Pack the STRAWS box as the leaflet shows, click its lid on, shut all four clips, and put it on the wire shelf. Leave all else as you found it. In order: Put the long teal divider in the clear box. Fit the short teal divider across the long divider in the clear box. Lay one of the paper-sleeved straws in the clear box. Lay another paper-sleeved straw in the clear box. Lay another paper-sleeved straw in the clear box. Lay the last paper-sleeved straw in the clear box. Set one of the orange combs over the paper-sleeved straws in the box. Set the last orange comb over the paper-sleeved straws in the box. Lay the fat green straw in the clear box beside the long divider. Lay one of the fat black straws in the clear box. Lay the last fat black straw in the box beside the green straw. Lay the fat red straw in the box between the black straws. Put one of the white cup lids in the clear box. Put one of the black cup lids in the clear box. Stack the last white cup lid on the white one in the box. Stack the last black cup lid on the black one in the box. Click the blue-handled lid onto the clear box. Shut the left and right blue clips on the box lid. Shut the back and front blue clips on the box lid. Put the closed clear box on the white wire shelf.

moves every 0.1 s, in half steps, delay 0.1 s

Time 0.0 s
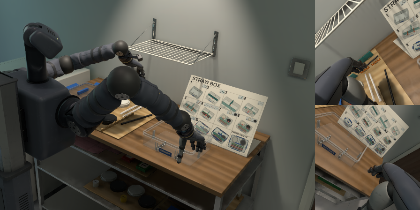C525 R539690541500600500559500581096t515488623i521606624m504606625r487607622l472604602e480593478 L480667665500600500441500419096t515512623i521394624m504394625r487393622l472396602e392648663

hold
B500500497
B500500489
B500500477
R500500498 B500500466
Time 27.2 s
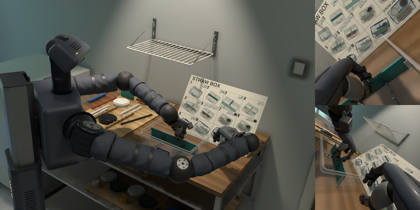C525 R576698577484587547470450581026t515526624i524567625m506567625r490540566l478539559e528677497 L536713607495599514442508419000t515462624i524447625m507447625r490457556l478459551e468656639

Lt500502500i500498500m500498500
Lt500503500i500497500m500497500
Lt500504500i500496500m500496500
Lt500509500i500490500m500490500r500502504l500501504
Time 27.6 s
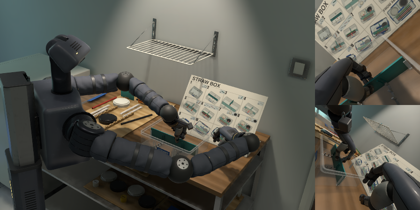C525 R576698577484587547471450581026t515526624i524567625m506567625r490540566l478539559e528677497 L536713607495599513442508419006t515465624i524444625m507444625r490457556l478459551e468656639

Lt500507500r500501504l500501503
Lr500502507l501502506
Ll500500503
Lr500500504l500500503
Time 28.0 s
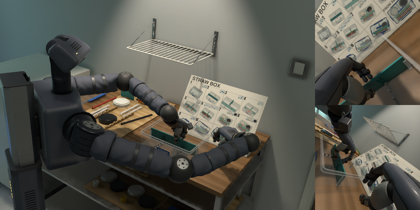C525 R576698577484587547470450581026t515526624i524567625m506567625r490540566l478539559e528677497 L536713607495599513442508419021t515472624i524435625m507435625r490459563l478460556e468656639

Lr500500502l500500502
Lr500500502
hold
Lr500500502l501500501
L500496502r500501501
L500480500
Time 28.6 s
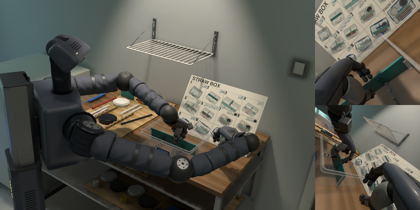C525 R576698577484587547470450581026t515526624i524567625m506567625r490540566l478539559e528677497 L536712607495599513442508419022t515472624i524435625m507435625r490460566l479460559e468656639

L498460504l500501501
L488444521
L477440542
L465456565498500500500e461470562
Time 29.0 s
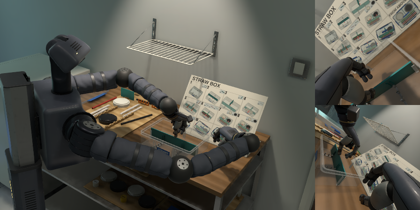C525 R577698577484587547471450581026t515526624i524567625m506567625r490540566l478539559e528677497 L533702612496599514442509419022t515472624i524435625m507435625r490460566l479461560e466651644

L455480584496500500500e447480577
L450492591e439492580
L450498591496500500500e431498579
L450498591
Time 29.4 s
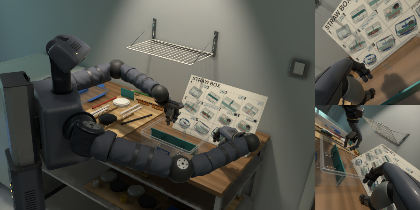C525 R576698577484587547470450581026t515526624i524567625m506567625r490540566l478539559e528677497 L522699633496599511442507419022t515472624i524435625m507435625r490460566l478461560e452648661

L450498591
L450500591498500500500
L450500591e418498554
L450498591498498500500
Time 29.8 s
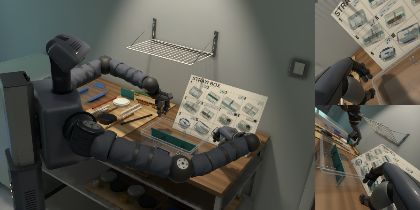C525 R576698577484587547471450581026t515526624i524567625m506567625r490540566l478539559e528677497 L511699653497599509442506419022t515472624i524435625m507435625r490460566l478461560e435648675

L450498589498498500500
L450500591496500500500
L450500591
L450498591498500500500e415502523
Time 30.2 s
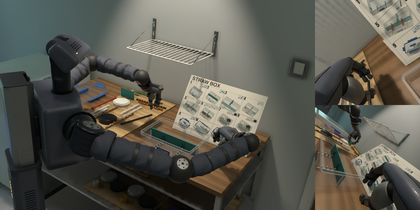C525 R576698577484587547471450581026t515526624i524567625m506567625r490540566l478539559e528677497 L502699671497600507442504418022t515472624i524435625m507435625r490460566l478461560e416650684

L450498589498500500500e418500517
L450498591e418506513
L450500591498500500500e425508508
L450500591e429510504
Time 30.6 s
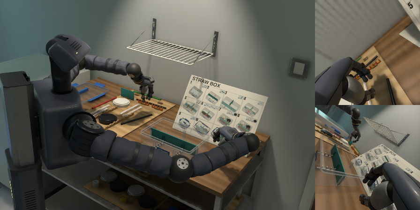C525 R576698577484587547471450581026t515526624i524567625m506567625r490540566l478539559e528677497 L490699694497600505442503418022t515472624i524435625m507435625r490460566l478461560e399651687

L450498591498500498500e434510501
L450498591498498498500e444504498
L450498591
L452498589498500500500
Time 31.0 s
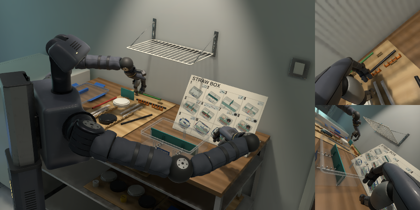C525 R576698577484587547471450581026t515526624i524567625m506567625r490540566l478539559e528677497 L479698714498600504443502418022t515472624i524435625m507435625r490460566l478461560e386653687

L452500589496500500500
L450500591498500498500
L450502591498500498500
L453508583
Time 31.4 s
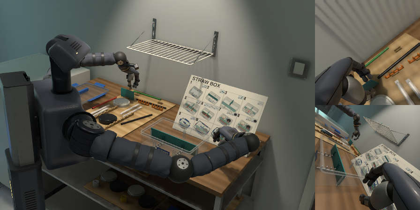C525 R576698577484587547470450581026t515526624i524567625m506567625r490540566l478539559e528677497 L468699734499600501443500418022t515472624i524435625m507435625r490460566l478461560e379654686

L462516570
L475526544500500500500
L490528519
L498518504
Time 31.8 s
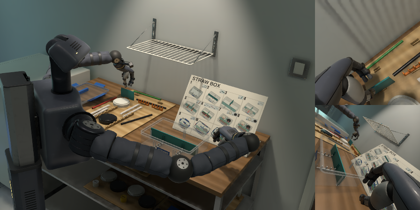C525 R576698577484587547470450581026t515526624i524567625m506567625r490540566l478539559e528677497 L464704742499600501442500418022t515472624i524435625m507435625r490460566l478461560e378656686

hold
L500500498
hold
L500504500
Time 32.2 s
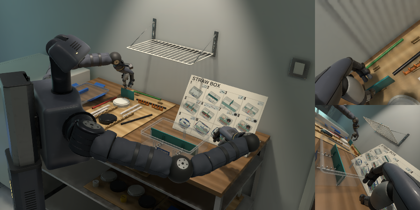C525 R576698577484587547470450581026t515526624i524567625m506567625r490540566l478539559e528677497 L464704742499600501443500418022t515472624i524435625m507435625r490460566l478461560e378656686

L500518500498500498500
L498532500t500497500i500503500m500504500
Re500500500 L498536500t500496500i500504500m500505500e498500500
L500528500500500498500t500496500i500504500
